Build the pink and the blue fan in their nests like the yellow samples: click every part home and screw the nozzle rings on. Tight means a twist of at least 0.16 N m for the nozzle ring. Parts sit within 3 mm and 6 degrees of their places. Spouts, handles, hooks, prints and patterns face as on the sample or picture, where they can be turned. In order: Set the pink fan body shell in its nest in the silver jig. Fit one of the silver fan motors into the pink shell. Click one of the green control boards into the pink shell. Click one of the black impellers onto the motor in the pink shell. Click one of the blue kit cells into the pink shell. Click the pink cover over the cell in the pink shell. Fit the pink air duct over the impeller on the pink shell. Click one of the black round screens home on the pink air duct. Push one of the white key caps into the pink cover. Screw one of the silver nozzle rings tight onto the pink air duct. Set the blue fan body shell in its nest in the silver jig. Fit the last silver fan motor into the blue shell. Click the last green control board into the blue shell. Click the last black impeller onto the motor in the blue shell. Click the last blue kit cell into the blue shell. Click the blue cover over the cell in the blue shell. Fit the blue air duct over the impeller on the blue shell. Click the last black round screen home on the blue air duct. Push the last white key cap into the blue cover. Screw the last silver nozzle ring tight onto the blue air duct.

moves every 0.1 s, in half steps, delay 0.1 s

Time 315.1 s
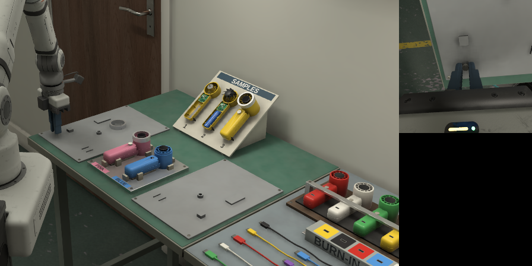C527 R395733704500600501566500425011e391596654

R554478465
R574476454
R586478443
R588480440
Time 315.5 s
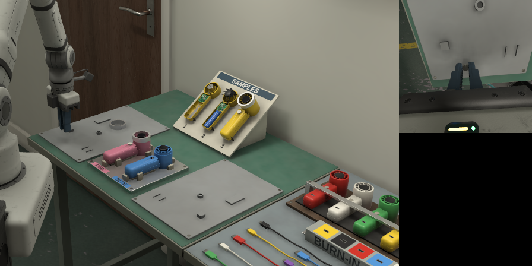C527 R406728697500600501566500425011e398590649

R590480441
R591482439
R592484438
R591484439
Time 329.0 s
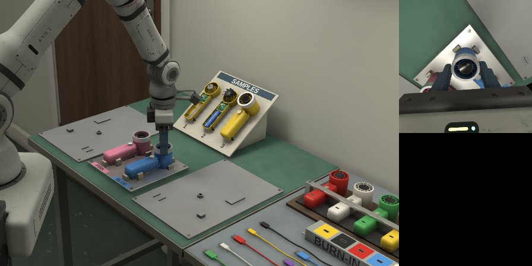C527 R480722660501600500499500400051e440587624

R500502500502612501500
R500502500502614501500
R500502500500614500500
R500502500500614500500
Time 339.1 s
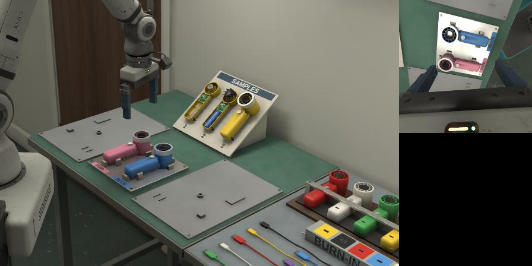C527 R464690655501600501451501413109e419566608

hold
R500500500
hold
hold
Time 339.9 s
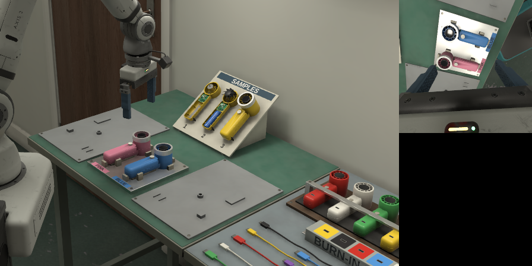C527 R464690655501600501453501412109e418566608

done
